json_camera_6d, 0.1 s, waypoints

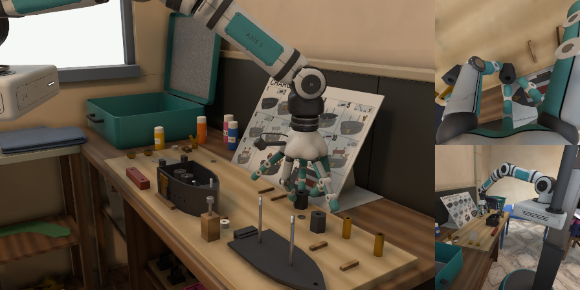R 192 107 930, 1 96 29, 76 -19 62, 41, tips 0 -29 147, 113 -36 129, 17 23 146, -17 23 147, -112 -37 129. Base. Camera 428, -1 -96 -29
{"arm": {"position": [0.192, 0.107, 0.930], "rotation": [-0.651, -0.213, 0.729, 0.759, -0.194, 0.621], "gripper": 0.041, "thumb": [0.000, -0.029, 0.147], "index": [0.113, -0.036, 0.129], "middle": [0.017, 0.023, 0.146], "ring": [-0.017, 0.023, 0.147], "little": [-0.112, -0.037, 0.129]}, "base": [0.000, 0.000, 0.000]}

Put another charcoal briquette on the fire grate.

{"arm": {"position": [0.192, 0.107, 0.931], "rotation": [-0.651, -0.213, 0.729, 0.759, -0.194, 0.621], "gripper": 0.031, "thumb": [0.000, -0.023, 0.147], "index": [0.113, -0.036, 0.129], "middle": [0.015, 0.019, 0.147], "ring": [-0.015, 0.019, 0.148], "little": [-0.112, -0.036, 0.129]}, "base": [0.000, 0.000, 0.000]}
